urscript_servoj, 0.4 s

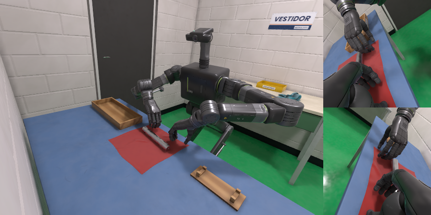R joints 70 25 -53 105 75 -79 -11, 471 8 826, 0 4 -100, 21 98 4, 42, tips 15 18 124, 21 75 125, 4 75 126, -12 76 122, -28 78 109. L joints 104 64 -96 109 115 -55 -42, 466 202 826, 1 -3 -100, -21 98 -3, 40, tips 15 -20 124, 21 -75 125, 4 -76 125, -13 -76 122, -27 -78 110. Torso joints 164. Base. Camera 980 582 1266, -63 -66 -41, -74 67 7
servoj([1.2275, 0.4326, -0.9250, 1.8391, 1.3022, -1.3761, -0.1961]) # right
rq_move(143) # right
set_thumb([0.015, 0.018, 0.124]) # right
set_index([0.021, 0.075, 0.125]) # right
set_middle([0.004, 0.075, 0.126]) # right
set_ring([-0.012, 0.076, 0.122]) # right
set_little([-0.028, 0.078, 0.109]) # right
servoj([1.8092, 1.1170, -1.6678, 1.8949, 2.0003, -0.9669, -0.7346]) # left
rq_move(148) # left
set_thumb([0.015, -0.020, 0.124]) # left
set_index([0.021, -0.075, 0.125]) # left
set_middle([0.004, -0.076, 0.125]) # left
set_ring([-0.013, -0.076, 0.122]) # left
set_little([-0.027, -0.078, 0.110]) # left
set_torso([0.164])
set_base([0.000, 0.000, 0.0000])

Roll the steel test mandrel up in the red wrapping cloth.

servoj([1.2092, 0.4349, -0.9332, 1.8371, 1.2867, -1.3601, -0.2069]) # right
set_index([0.021, 0.076, 0.125]) # right
servoj([1.7955, 1.1170, -1.6853, 1.8959, 1.9900, -0.9398, -0.7462]) # left
rq_move(144) # left
set_thumb([0.015, -0.018, 0.124]) # left
set_middle([0.004, -0.075, 0.125]) # left
set_torso([0.163])
set_base([0.000, 0.000, 0.0001])
